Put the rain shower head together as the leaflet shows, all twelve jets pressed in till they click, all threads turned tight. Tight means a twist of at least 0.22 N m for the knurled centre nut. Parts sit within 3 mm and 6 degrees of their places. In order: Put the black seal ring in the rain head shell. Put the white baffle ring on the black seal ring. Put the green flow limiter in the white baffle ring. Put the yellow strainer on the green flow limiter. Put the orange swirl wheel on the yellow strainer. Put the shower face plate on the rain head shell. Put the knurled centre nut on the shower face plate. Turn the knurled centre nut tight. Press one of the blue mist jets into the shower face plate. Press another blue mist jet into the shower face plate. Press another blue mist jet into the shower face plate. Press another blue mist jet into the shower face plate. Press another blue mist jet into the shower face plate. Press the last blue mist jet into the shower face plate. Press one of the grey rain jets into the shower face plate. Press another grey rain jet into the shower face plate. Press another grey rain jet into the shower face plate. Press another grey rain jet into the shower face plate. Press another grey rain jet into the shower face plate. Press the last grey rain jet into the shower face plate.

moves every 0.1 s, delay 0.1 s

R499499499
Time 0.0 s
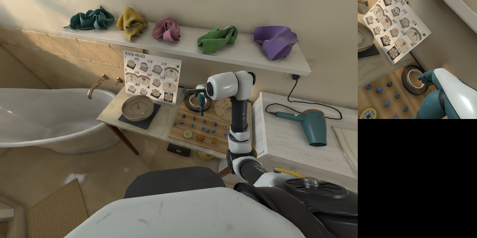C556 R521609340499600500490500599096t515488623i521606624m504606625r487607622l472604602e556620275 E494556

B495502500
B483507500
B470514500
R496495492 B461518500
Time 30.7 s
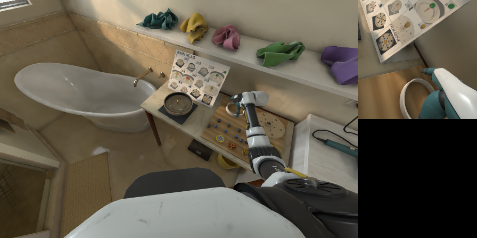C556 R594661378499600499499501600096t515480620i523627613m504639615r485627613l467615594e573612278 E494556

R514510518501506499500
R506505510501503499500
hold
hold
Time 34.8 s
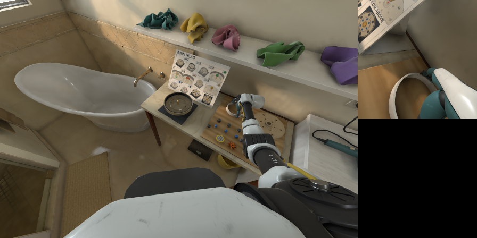C556 R599671383500600500504500600096t516478617i521616619m504615621r487612619l472606601e570608286 E494556

Rr501496501
hold
hold
Rt497510503r501497501
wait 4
R496491496t496509503m501493502
R491483492
R482480485
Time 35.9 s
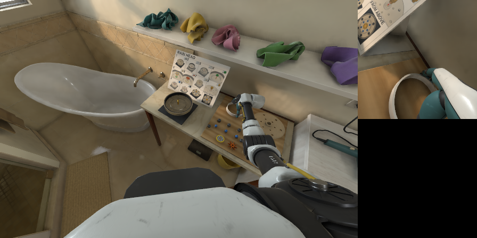C556 R598669382500600500504500600096t515477617i521615619m504615621r487612619l472606601e571610282 E494556

R472482477
R462483472500498500500
R455482472500495500500t497508502r502496501
R450483476499492500500
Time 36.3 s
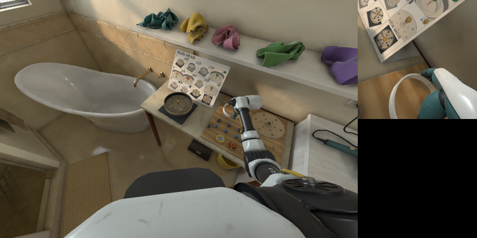C556 R584662372500600501501499600096t514477617i522615619m504615621r488612619l472606601e570619269 E494556

R448485481499490500500
R447486488499488501500
R445486493500485501500
R444485499500483500500t498506502i498487505m501492502
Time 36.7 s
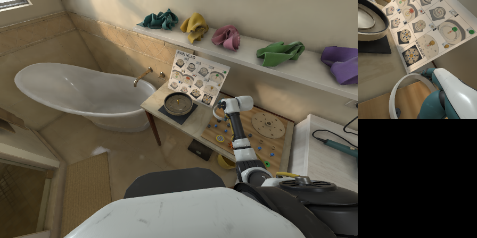C556 R563657366500600500485500599096t515478617i522615619m504615621r488613618l472606601e561624265 E494556

R444485503500482500500
R445485508500482500500
R445486511500482501500
R447486514499482501500
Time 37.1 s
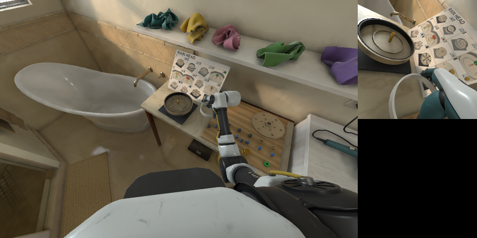C556 R541651369500600500460500592096t515477617i522615619m504615621r488612619l472606601e545624272 E494556

R448486517500482500500
R449486519500482500500
R449488520500483500500
R449491521500485500500
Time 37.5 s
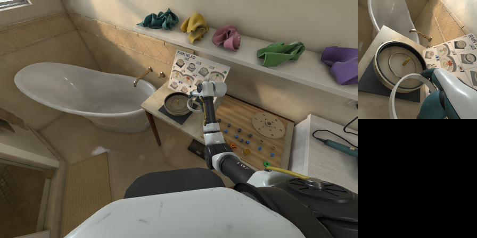C556 R520647377500600500438500579096t515477617i522615619m504615621r488612619l472606601e532617283 E494556

R450495521501486500500
R455499519501489501500
R462501516501491501500
R469502512500494500500
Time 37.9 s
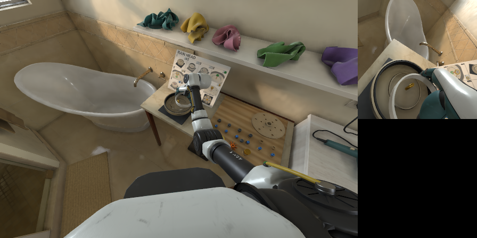C556 R502647386500600500426500567096t515477617i522615619m504615621r488612619l472606601e522606293 E494556

R476501509501496500500t499507502r501495502
R485500505
hold
R499498499500500500500i497486505r501494502
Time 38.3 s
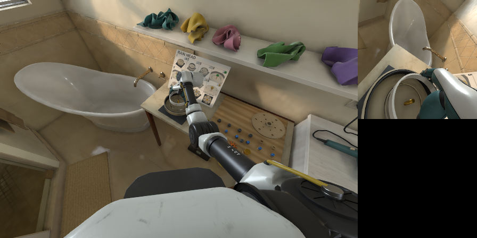C556 R495647388500600500424500564096t516478617i522615619m504615621r488612619l472606601e519602296 E494556

hold
hold
R500510499501500503500
R500521498501500505500
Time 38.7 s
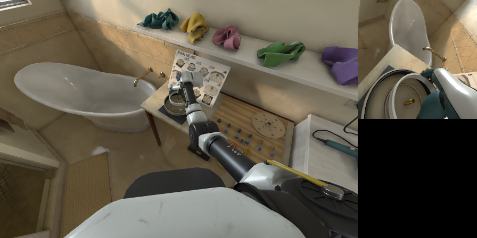C556 R495649389498600500423499564096t517478617i521615619m504614621r488612619l472606601e520602296 E494556

R501526497500500505500t496506502m501492502
R500521498501500504500
R500516498
R499510498500500501500
